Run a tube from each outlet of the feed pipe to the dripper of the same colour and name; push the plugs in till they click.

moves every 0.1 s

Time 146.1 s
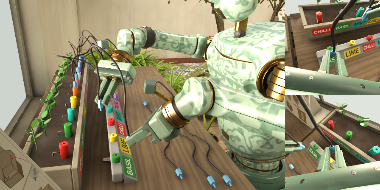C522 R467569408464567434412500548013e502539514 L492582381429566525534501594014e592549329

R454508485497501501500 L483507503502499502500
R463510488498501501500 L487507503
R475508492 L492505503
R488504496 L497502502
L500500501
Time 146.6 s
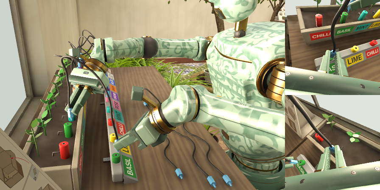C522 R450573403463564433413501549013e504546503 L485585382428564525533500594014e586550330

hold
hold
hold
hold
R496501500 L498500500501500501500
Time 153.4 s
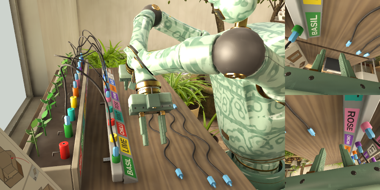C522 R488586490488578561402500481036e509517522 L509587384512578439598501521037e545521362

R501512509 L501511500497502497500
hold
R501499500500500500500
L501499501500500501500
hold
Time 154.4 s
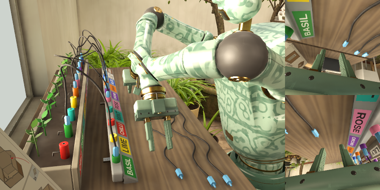C522 R494589490488577563402501480036e512518521 L516589382514577437598500521037e548522363

B466515498
B475511499
hold
hold
hold
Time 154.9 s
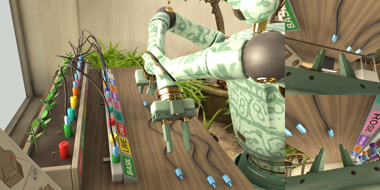C522 R503589488488577563402500480036e524518519 L524589381513577437598500520037e558522360

R501499500
hold
hold
hold
hold
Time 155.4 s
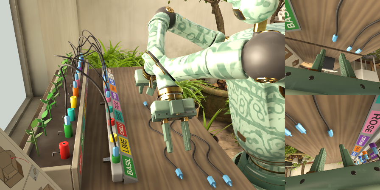C522 R503589488488577563402500480036e523518519 L524589381513577437598500520037e558522361

R501507501500500500487 L501507499500500500487
R500515501500501500500 L501515499500499500500
R499520502 L501521498
R499521503 L501522497
R500520503500501501500 L502520496
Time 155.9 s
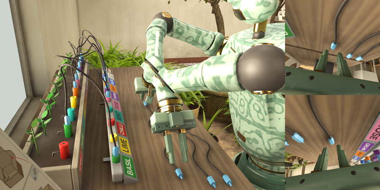C522 R503598489488577563402500481023e521524519 L525598380514577437598500521024e556528360

R500517503 L501518497
R500513502 L501513498
R500509502 L501509498
R500505501 L501505499
hold
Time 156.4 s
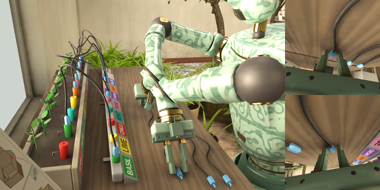C522 R503603490488576563402500482023e519528519 L525604379514577437598500521024e555533358

hold
hold
R501499500500500500477 L501499500500500500477
hold
hold
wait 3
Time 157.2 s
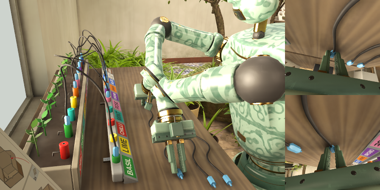C522 R503603490488576563402500482013e519528519 L525604379514577437598500521014e555533358

R500487500496503503500 L500487501503497504500
R499475499493507506500 L499475502506494507500
R499468496490510508500 L498468505507492509500e514485490
R497467494489511509500e509480514 L496469506508491510500e514487490
R495469491489511509500e508484512 L493473509509491511500e512487492
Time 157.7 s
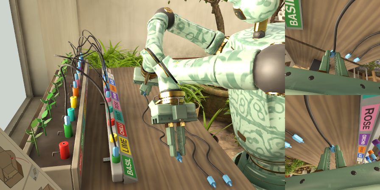C522 R501589488487584552401486498013e523520525 L523590381509585448593511534014e561526354

R494472489489511509500 L491476512509491511500
R493475487489512510500 L490479514509491511500
R492478485489512510500 L489482516510491511500
R491481482488511510500 L487487518510491512500
R491484480488511510500 L486491520509491511500
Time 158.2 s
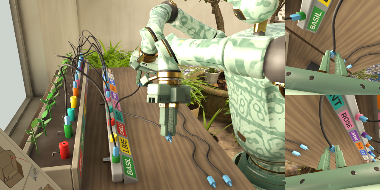C522 R497577479481591537407471524013e526513527 L517581389497593464582523553014e564522353

R490486479488512509500 L485494522509491511500
R489488478489511509500 L483495523509492512500
R489490478489511510500 L483497522509492512500
R489491478488511510500 L484498522510491511500
R490492481488511510500 L486499521510491511500
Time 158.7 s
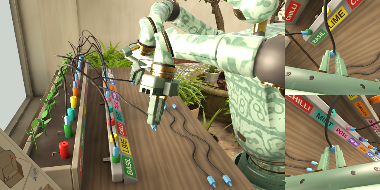C522 R491572468471593522421464550013e528511524 L507580401482596478566528570014e562523356

R490493482488511510500 L486499519509491512500
R491493484488511510500 L487498516509492512500
R492494486489512510500 L489498514510492511500
R493495489489512509500 L490499511510491511500
R494495491488511509500 L491499509509491512500
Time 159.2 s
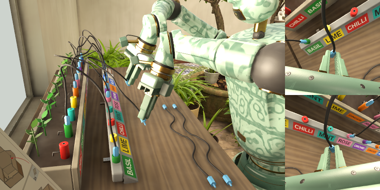C522 R486569460458590510441465573013e529509523 L501579408464593489547528584014e561526355

R494496494488511510500 L493498506509491511500
R495497496489511510500 L495498504509491511500
R496498497489511510500 L496499501509492511500
R495498499489512510500 L496499499509492512500
R493499500489511509500 L495499499509491511500
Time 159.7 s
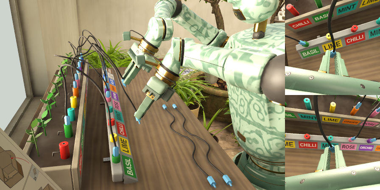C522 R483568458444583502462472588013e530507526 L498579410448585496529522593014e564530350

R489499500488511509500 L494499498509491511500
R483499500488511510500 L492500498509491511500
R477499498489511510500 L490501498510491511500
R466500495489511509500 L486503498509492511500
R456500493490510508500 L482504497508493510500
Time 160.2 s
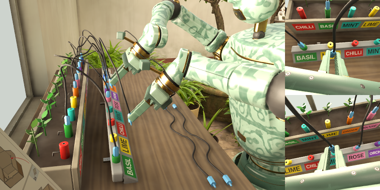C522 R472568457431572498486489598013e528509525 L492580408432573499509509599014e566535346

R449501493492508507500 L479505497506494509500
R447502493493507507500 L479505497505494507500
R448505493494505505500 L481506498504496505500
R453508493496503504500 L483507499503498504500
R464509494 L487506500
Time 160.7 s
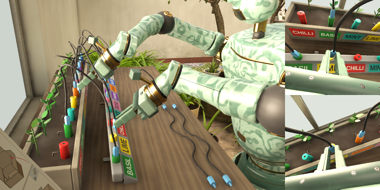C522 R443571453424565499499500600013e522523515 L481584407424565499499501600014e563542347

R476507496499500502500 L492505500501499501500
R488503499
hold
hold
hold
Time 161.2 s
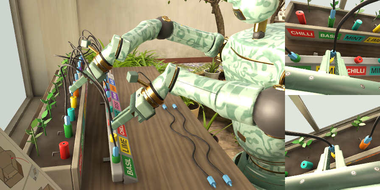C522 R438573452423564498498500600013e520528512 L479585407423564499498500600014e562544348

hold
R500499500
R501499500 L501500500
R503500500 L502502500
R503500501 L502503500
R502501501 L501503500
R501502500 L501503500
